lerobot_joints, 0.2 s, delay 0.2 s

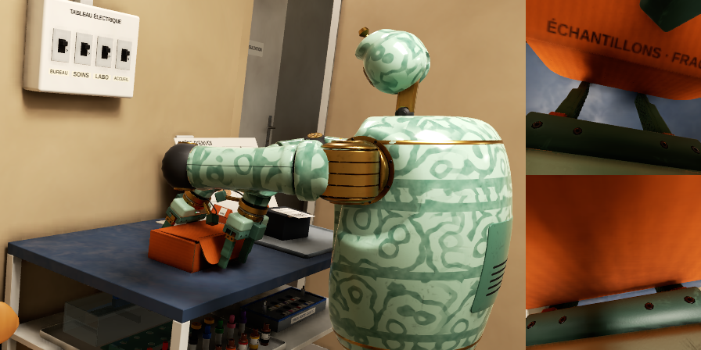R joints 96 2 -108 61 -129 70 48, 648 -1 909, 47 2 -88, -3 100 0, 85. L joints 92 17 -99 110 97 -101 128, 434 22 906, 26 2 -97, 1 -100 -2, 70. Torso joints 315. Base. Camera -373 1201 1317, 53 -84 -14, -83 -55 12
{"right_j1.pos": 95.7, "right_j2.pos": 1.9, "right_j3.pos": -108.1, "right_j4.pos": 61.0, "right_j5.pos": -129.4, "right_j6.pos": 70.0, "right_j7.pos": 48.5, "right_grip.pos": 77, "left_j1.pos": 91.5, "left_j2.pos": 16.6, "left_j3.pos": -99.5, "left_j4.pos": 109.8, "left_j5.pos": 96.8, "left_j6.pos": -101.3, "left_j7.pos": 128.2, "left_grip.pos": 63, "t1.pos": 314.5, "forward.pos": 0.0, "left.pos": 0.0, "turn_left.pos": 0.0}

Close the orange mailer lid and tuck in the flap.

{"right_j1.pos": 95.8, "right_j2.pos": 2.0, "right_j3.pos": -108.1, "right_j4.pos": 61.4, "right_j5.pos": -129.4, "right_j6.pos": 69.9, "right_j7.pos": 48.4, "right_grip.pos": 77, "left_j1.pos": 91.3, "left_j2.pos": 17.0, "left_j3.pos": -98.7, "left_j4.pos": 108.2, "left_j5.pos": 96.6, "left_j6.pos": -100.6, "left_j7.pos": 126.0, "left_grip.pos": 63, "t1.pos": 314.3, "forward.pos": 0.0, "left.pos": 0.0, "turn_left.pos": 0.0}
